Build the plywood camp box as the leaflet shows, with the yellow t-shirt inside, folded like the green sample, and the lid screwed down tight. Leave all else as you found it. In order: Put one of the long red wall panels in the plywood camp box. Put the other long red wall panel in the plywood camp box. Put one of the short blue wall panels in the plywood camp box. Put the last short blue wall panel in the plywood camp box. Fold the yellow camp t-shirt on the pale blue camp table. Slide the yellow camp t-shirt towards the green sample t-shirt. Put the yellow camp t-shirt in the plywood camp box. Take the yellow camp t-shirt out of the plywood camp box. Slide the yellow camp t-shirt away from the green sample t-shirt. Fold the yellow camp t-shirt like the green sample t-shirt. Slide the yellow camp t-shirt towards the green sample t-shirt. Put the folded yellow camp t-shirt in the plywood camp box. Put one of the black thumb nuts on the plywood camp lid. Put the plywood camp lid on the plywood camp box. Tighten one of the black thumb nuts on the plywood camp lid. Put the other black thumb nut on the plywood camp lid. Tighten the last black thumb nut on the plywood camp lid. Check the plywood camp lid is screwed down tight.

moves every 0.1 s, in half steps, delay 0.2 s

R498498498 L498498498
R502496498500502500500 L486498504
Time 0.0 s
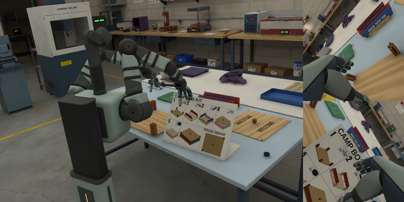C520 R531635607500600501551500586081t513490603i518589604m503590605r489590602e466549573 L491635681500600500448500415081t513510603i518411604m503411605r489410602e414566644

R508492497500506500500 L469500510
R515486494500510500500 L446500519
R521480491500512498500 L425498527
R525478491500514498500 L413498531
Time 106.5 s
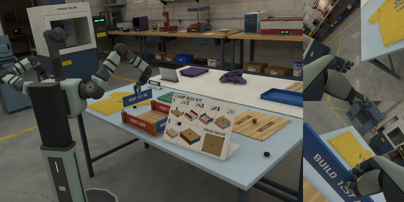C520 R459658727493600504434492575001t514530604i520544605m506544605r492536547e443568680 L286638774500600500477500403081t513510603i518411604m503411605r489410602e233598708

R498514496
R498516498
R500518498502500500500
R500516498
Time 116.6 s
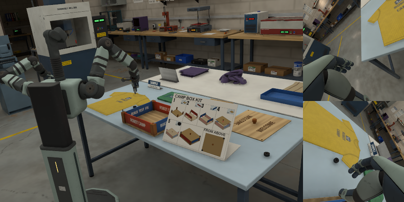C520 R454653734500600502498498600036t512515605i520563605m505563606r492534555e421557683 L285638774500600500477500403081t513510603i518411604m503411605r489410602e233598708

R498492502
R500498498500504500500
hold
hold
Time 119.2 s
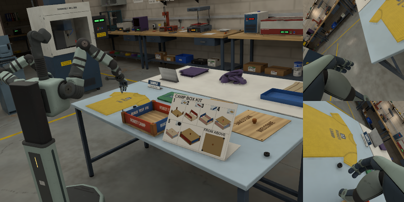C520 R430650735500600500527500596036t512515605i520563605m505563606r492534555e382555690 L271638800499600500461500408081t513510603i518411604m503411605r489410602e208598744

B508558466
B509561465
B509563463
B509564462
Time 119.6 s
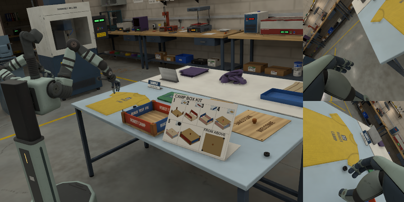C520 R416650736500600500536500593036t512515605i520563605m505563606r492534555e364555697 L264638817500600500452500412081t513510603i518411604m503411605r489410602e196598768

B509565462
B510567461
B510568461
B510569460
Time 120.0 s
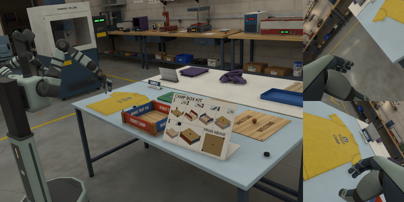C520 R400650740500600500547500588036t512515605i520563605m505563606r492534555e344555706 L259638837500600500442500418081t513510603i518411604m503411605r489410602e185598796

B510569460
B510570459
B510569459
B510568460
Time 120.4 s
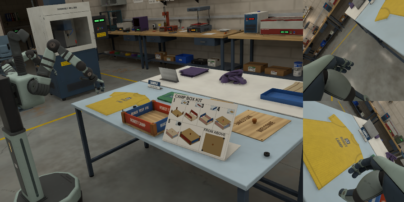C520 R384650746500600500557500582036t512515605i520563605m505563606r492534555e324555719 L255638859500600500433500426081t513510603i518411604m503411605r489410602e178598827

B510568460
B510567461
R500500496 B510566462
B509565462
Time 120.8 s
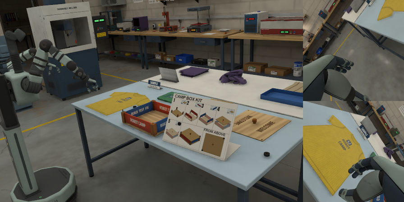C520 R368650753500600500567500574036t512515605i520563605m505563606r492534555e306555734 L255638882500600500424500434081t513510603i518411604m503411605r489410602e174598859

B509563463
B509561464
B508559466
B508556467
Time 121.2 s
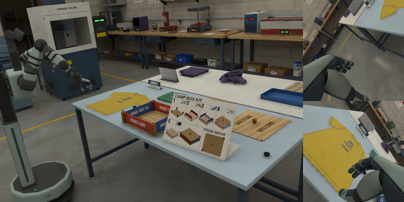C520 R355650762500600500575500566036t512515605i520563605m505563606r492534555e291555750 L257638903500600500417500444081t513510603i518411604m503411605r489410602e174598890

B508554468
B507552469
B506549472
B506545474
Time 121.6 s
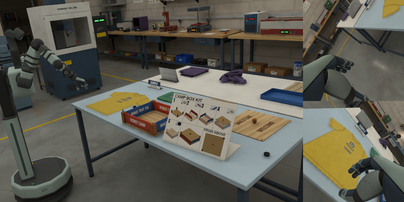C520 R344650771500600500581500558036t512515605i520563605m505563606r492534555e279555766 L261638921500600500412500452081t513510603i518411604m503411605r489410602e177598917

B506542475
B505539477
B504536479
B504532481
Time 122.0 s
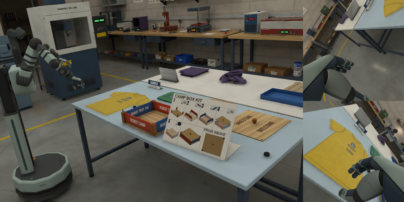C520 R335650779501600500586500551036t512515605i520563605m505563606r492534555e270555779 L265638936500600500409500460081t513510603i518411604m503411605r489410602e181598938

B504528484
B503525486
B502521488
B502517490
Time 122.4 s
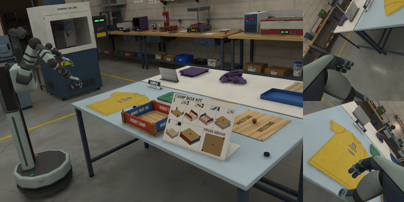C520 R330650785501600500589500546036t512515605i520563605m505563606r492534555e265555789 L269638946500600500406500465081t513510603i518411604m503411605r489410602e185598953

B502512492
B501508495
hold
hold
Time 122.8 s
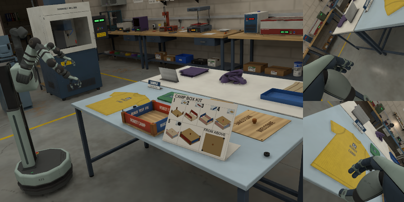C520 R327650789501600500590500544036t512515605i520563605m505563606r492534555e262555794 L271638951500600500405500468081t513510603i518411604m503411605r489410602e187598961

hold
B500502498
B502507493
B504513487
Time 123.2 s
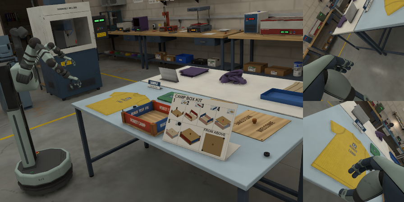C520 R327650789500600500590500543036t512515605i520563605m505563606r492534555e262555795 L271638951500600500405500468081t513510603i518411604m503411605r489410602e188598962

B506519481
B508525475
B510530469
B512535463
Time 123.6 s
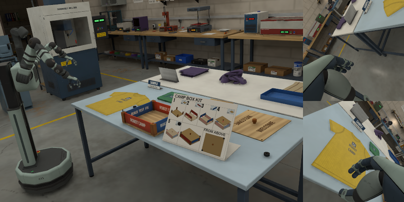C520 R325650789500600500592500540036t512515605i520563605m505563606r492534555e261555798 L276638953500600500404500472081t513510603i518411604m503411605r489410602e192598967

B513541458
B515546453
B517549449
B519553444
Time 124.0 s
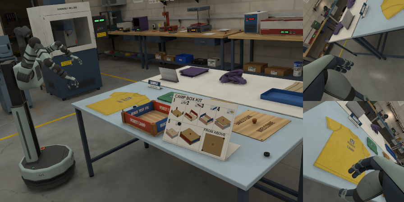C520 R321651791500600500595500530036t512515605i520563605m505563606r492534555e257555807 L289637959500600500402500482081t513510603i518411604m503411605r489410602e208598982

B520557440
B521559437
B522562435
B523564434
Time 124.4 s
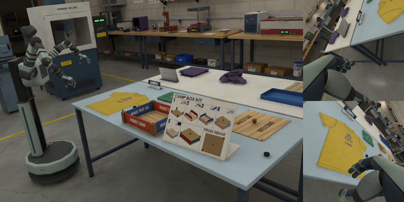C520 R314650795500600500599500514036t512515605i520563605m505563606r492534555e254555821 L310638966500600500400500499081t513510603i518411604m503411605r489410602e234598999

B523565432
B524565431
B524565431
B523565432
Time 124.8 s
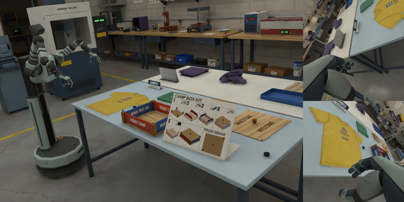C520 R306650801500600500600499494036t512515605i520563605m505563606r492534555e253555838 L337638970500600500402500519081t513510603i518411604m503411605r489410602e270598999

B523565432
B522562435
B521560438
B520557440
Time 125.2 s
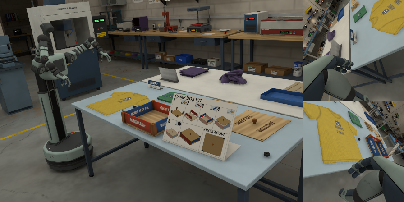C520 R300650808500600500596500473036t512515605i520563605m505563606r492534555e256555855 L366638967500600500408500539081t513510603i518411604m503411605r489410602e309598999

B520555442
B518550447
B516547452
B514542456
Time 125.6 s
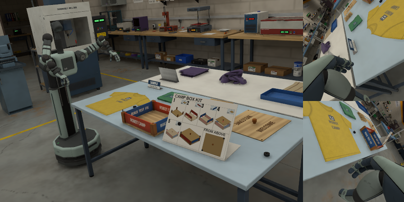C520 R297650816500600500590500456036t512515605i520563605m505563606r492534555e261555870 L390638960500600500416500555081t513510603i518411604m503411605r489410602e346598999

B512537461
B510531467
B508526473
B506520479
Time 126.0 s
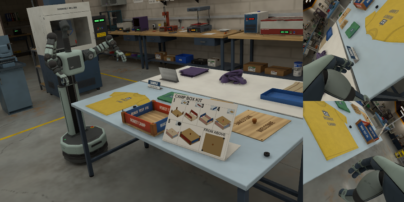C520 R295650822500600500583500444036t512515605i520563605m505563606r492534555e267555880 L407638952500600500425500566081t513510603i518411604m503411605r489410602e373598999

B504515485
B503508492
hold
hold
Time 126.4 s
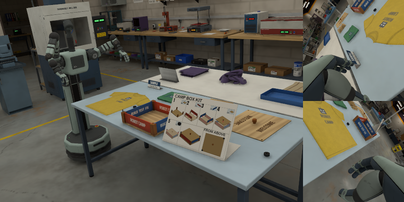C520 R294650824500600500579500439036t512515605i520563605m505563606r492534555e270555885 L414638947500600500429500571081t513510603i518411604m503411605r489410602e385598999

hold
hold
hold
hold
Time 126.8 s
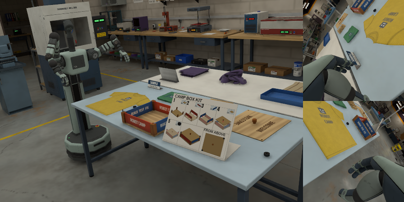C520 R294650824500600500579500439036t512515605i520563605m505563606r492534555e270555885 L414638946500600501429500571081t513510603i518411604m503411605r489410602e386598999

Rt500499500i500502500m500501499
Rt500492501i499510501m500506500r500499508
Rt500483501i498519501m499516501r499506530
Rt500478499i498520499m499522500r498527544
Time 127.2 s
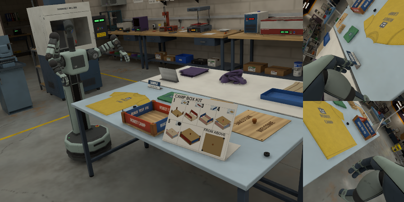C520 R294650825500600500579500439036t512515605i520564605m505563606r492534555e271555885 L415638947500600500429500571081t513510603i518411604m503411605r489410602e386598999

Rt500482498i498514498m499520499r498550537
Ri499507498m499512499r499546518
Rr499531502
Rr500515498
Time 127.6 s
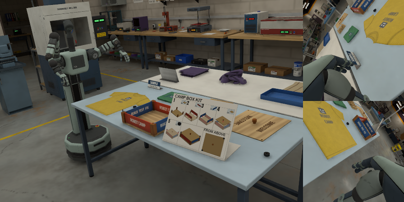C520 R294650824500600500579500439078t512494605i518584606m504585606r490557600e271555885 L415638947500600500429500571081t513510603i518411604m503411605r489410602e386598999

Rt500504501i500499500m500499500r500502499 Lt500499500i500501500m500501500r500501500
R506504499t500508501i500495501m500496500r500494500 L493504491t500496501i500504501m500504500r500505500
R516510496500502500500t500511501i500492501m500492500r500490500 L489514479t500493501i500507501m500508500r500508500
R529520492500504500500t500511500i500490500m500490499r500489500 L488524465500502500500t500490501i500509501m500510500r500510500
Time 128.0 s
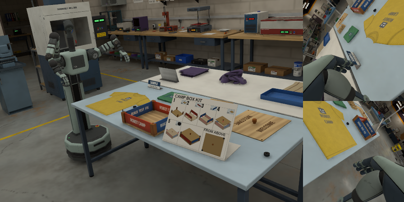C520 R294650824500600500579500439081t512490603i518588605m503589606r489588602e271555885 L415638947500600500429500571081t513510603i518411604m503411605r489410602e386598999

R539526491500506500500t500510500i500489500m500489500r500490500 L484534452t500489500i500510500m500511500r500510500
R545528491500506500500t500505500i500496500m500489500r500495500 L481538446500502500500t500489500i500510500m500511500r500511500
R545528491500504498500t500504500i500496500m500495500r500497500 L482538448t500495500i500502500m500501500r500505500
R545528493500504498500i500499500m500501500 L480536448i500499500m500501500r500501500
